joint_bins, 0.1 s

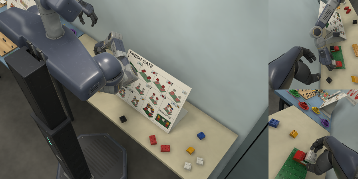R joints -29 47 -41 43 57 -56 -46, 409 246 84, -6 1 -100, -2 100 1, 42, tips 15 18 124, 24 75 125, 6 75 125, -10 41 63, -22 40 56. L joints 77 54 -55 101 85 -101 -46, 406 320 311, 0 0 -100, -50 87 0, 42, tips 15 -18 125, 24 -75 125, 6 -75 125, -10 -41 66, -21 -39 59. Torso joints 684. Base. Camera -324 -727 1328, 44 41 -80, 68 -73 -1

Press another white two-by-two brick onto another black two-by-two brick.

129 129 128 133 126 124 132 113 128 128 128 128 128 128 128 128 128 128 128 128 128 128 128 128 128 128 128 128 128 128 112 128 128 128 128 128 128 128 128 128 128 128 128 128 128 128 128 128 128 128
